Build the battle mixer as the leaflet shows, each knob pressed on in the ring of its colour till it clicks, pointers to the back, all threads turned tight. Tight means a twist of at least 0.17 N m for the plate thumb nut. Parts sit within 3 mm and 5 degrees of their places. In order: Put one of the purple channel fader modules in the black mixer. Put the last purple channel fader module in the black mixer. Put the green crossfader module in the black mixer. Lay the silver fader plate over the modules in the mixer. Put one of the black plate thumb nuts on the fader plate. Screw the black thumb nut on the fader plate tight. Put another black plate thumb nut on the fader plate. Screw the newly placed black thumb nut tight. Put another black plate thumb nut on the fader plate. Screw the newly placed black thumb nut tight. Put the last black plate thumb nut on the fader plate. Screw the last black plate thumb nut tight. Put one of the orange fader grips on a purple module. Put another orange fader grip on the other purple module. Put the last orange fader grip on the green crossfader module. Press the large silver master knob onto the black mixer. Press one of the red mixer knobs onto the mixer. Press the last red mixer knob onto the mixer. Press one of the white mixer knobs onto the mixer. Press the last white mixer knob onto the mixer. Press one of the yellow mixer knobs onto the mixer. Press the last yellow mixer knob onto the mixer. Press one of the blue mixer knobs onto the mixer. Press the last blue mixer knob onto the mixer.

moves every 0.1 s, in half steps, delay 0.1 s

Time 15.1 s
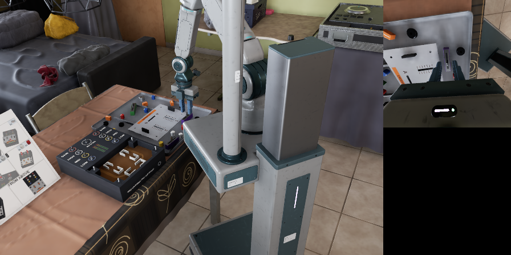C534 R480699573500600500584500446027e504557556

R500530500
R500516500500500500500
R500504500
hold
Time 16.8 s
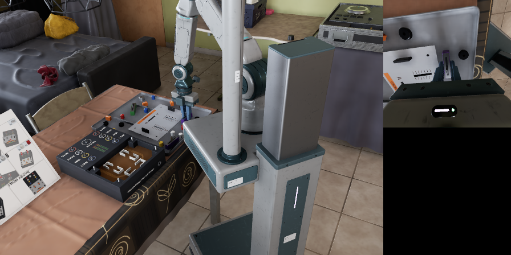C534 R480704573500600500584500446015e500561558

R475446465500478500500e511458457
R457454438500462500500e495464450
R440466415499446498500e478474446
R430472404499438498500e472480447
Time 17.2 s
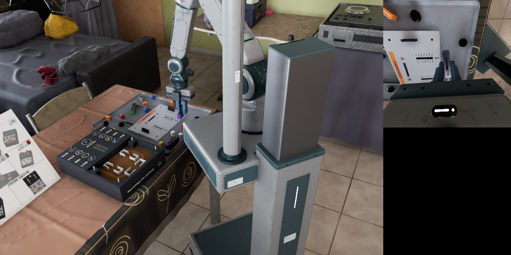C534 R473693563500600501594500466015e500552546

R429474401500436500500e472484449
R429474401498438501500e475488454
R429474401498438501500
R429474401498436501500
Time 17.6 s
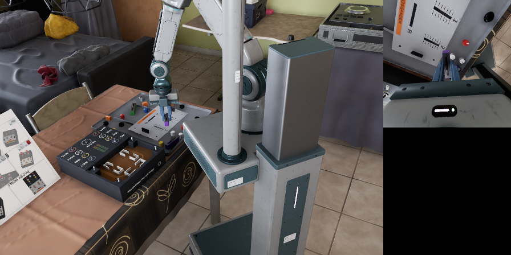C534 R459688544500600501600500508015e495549538

R430474400500436500500
R428480399500436500500
R429486401500438500500
R435492411498442501500
